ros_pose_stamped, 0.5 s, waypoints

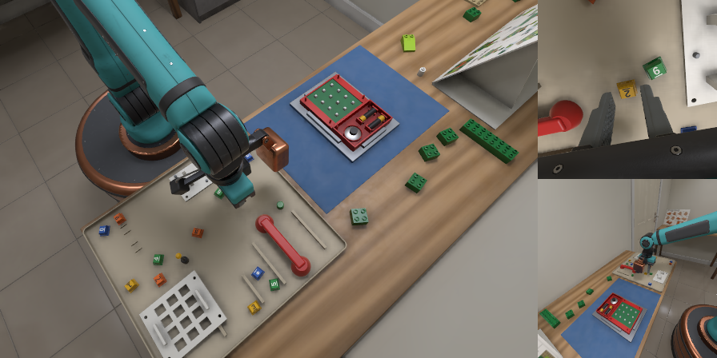R 624 -129 37, 0 0 -100, -96 27 0, 30. Camera 846 -274 646, -27 33 -91, 81 59 -3
pose: {position: {x: 0.6239, y: -0.1293, z: 0.0365}, orientation: {x: 0.604, y: -0.797, z: 0.000, w: 0.002}}
gripper: {position: 0.0298}

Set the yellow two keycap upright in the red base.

pose: {position: {x: 0.6239, y: -0.1294, z: 0.0233}, orientation: {x: 0.604, y: -0.797, z: 0.000, w: 0.002}}
